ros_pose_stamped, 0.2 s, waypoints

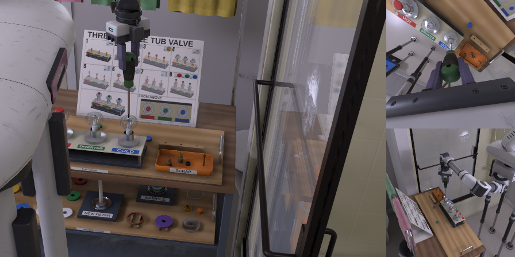R 570 -295 1165, -1 0 -100, 64 -77 -1, 31. Base. Camera -644 -339 1700, 85 -10 -52, -8 -99 7
pose: {position: {x: 0.5696, y: -0.2950, z: 1.1645}, orientation: {x: -0.941, y: -0.340, z: 0.002, w: 0.003}}
gripper: {position: 0.0308}
base: {forward: 0.0000, left: 0.0000, turn_left: 0.000}

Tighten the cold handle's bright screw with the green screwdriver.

pose: {position: {x: 0.5696, y: -0.2950, z: 1.1605}, orientation: {x: -0.966, y: -0.257, z: 0.002, w: 0.003}}
gripper: {position: 0.0213}
base: {forward: -0.0003, left: 0.0004, turn_left: 0.000}
